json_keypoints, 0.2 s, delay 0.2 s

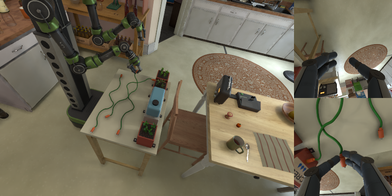R 511 37 103, 12 16 -98, -97 22 -8, 7, tips 0 -15 144, 12 6 146, -12 12 146. L 461 410 203, 35 18 -92, 12 96 23, 29, tips 0 23 145, 12 -23 146, -12 -23 146. Base. Camera 742 -834 877, -7 63 -77, 96 25 12
{"right": {"points": [496.7, 17.5, 220.9, 524.3, 33.6, 104.4, 498.2, 39.5, 102.1], "thumb": [0.0, -15.1, 143.5], "index": [11.5, 6.3, 146.4], "middle": [-11.5, 11.7, 145.8]}, "left": {"points": [419.2, 388.4, 313.7, 464.5, 433.1, 209.1, 458.5, 386.1, 197.8], "thumb": [0.0, 23.3, 145.3], "index": [11.5, -22.6, 146.4], "middle": [-11.5, -22.6, 146.4]}, "base": [0.0, 0.0, 0.000]}

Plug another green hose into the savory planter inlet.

{"right": {"points": [500.0, -8.2, 251.1, 533.2, 9.1, 136.6, 516.5, 20.0, 135.2], "thumb": [0.0, 6.0, 132.9], "index": [11.5, -13.1, 136.0], "middle": [-11.5, -6.2, 137.5]}, "left": {"points": [419.3, 388.5, 313.6, 464.6, 433.2, 208.9, 458.5, 386.1, 197.6], "thumb": [0.0, 23.7, 144.9], "index": [11.5, -22.9, 146.4], "middle": [-11.5, -22.9, 146.4]}}
